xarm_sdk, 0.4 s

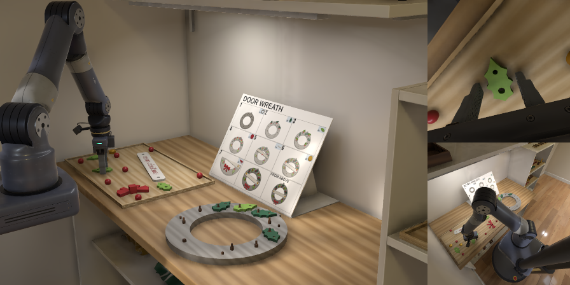R 371 277 819, 0 -1 -100, 46 89 -1, 53. Base. Camera -245 -1414 1460, 51 80 -30, 84 -54 -3
arm.set_servo_cartesian([370.6, 277.2, 819.5, -179.7, 0.0, 152.5])
arm.set_gripper_position(409)
base.move(0.0, 0.0, 0.0)

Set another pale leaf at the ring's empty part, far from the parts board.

arm.set_servo_cartesian([371.2, 277.1, 818.8, -179.7, 0.1, 152.5])
arm.set_gripper_position(277)
